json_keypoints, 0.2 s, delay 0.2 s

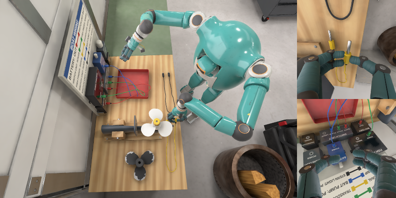R 570 -315 278, 73 -10 -68, 43 84 34, 26, tips 0 -22 129, 12 21 130, -12 21 131. L 473 153 50, 24 15 -96, -81 58 -11, 9, tips 0 14 129, 12 -11 130, -12 -12 131. Base. Camera 766 306 1063, -21 -34 -92, -84 55 -1
{"right": {"points": [482.9, -303.4, 359.0, 560.2, -334.7, 269.7, 580.2, -295.9, 285.5], "thumb": [0.0, -22.1, 129.5], "index": [11.5, 21.4, 130.3], "middle": [-11.5, 21.4, 130.7]}, "left": {"points": [444.6, 135.0, 164.9, 461.4, 161.4, 48.2, 484.6, 144.6, 51.3], "thumb": [0.0, 14.4, 128.6], "index": [11.5, -10.9, 130.2], "middle": [-11.5, -12.2, 130.5]}, "base": [0.0, 0.0, 0.000]}

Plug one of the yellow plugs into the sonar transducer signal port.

{"right": {"points": [482.9, -303.4, 358.9, 560.2, -334.8, 269.5, 580.3, -295.8, 285.4], "thumb": [0.0, -22.5, 129.5], "index": [11.5, 21.6, 130.5], "middle": [-11.5, 21.6, 130.4]}, "left": {"points": [419.0, 86.3, 168.8, 438.7, 110.7, 52.5, 455.1, 99.4, 54.6], "thumb": [0.0, -6.3, 114.0], "index": [11.5, 7.9, 118.5], "middle": [-11.5, 6.6, 118.9]}}
